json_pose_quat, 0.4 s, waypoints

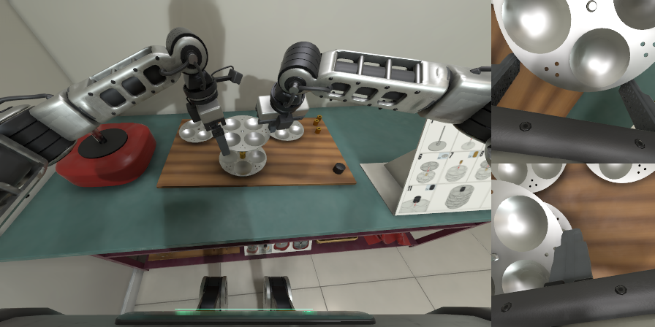R 503 -78 154, 42 6 -90, 16 -99 1, 0. L 468 72 153, 6 -15 -99, -94 -35 -1, 110. Base. Head 0 50. Camera 117 0 453, 64 0 -77, 0 -100 0
{"right": {"position": [0.503, -0.078, 0.154], "rotation": [0.013, -0.973, -0.081, -0.218], "gripper": 0.000}, "left": {"position": [0.468, 0.072, 0.153], "rotation": [0.044, 0.818, -0.570, 0.068], "gripper": 0.110}, "base": [0.000, 0.000, 0.000], "head": [-0.002, 0.871]}

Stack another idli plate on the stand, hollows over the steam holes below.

{"right": {"position": [0.502, -0.074, 0.125], "rotation": [0.018, -0.972, -0.083, -0.217]}, "left": {"position": [0.468, 0.069, 0.123], "rotation": [0.047, 0.818, -0.569, 0.073]}}
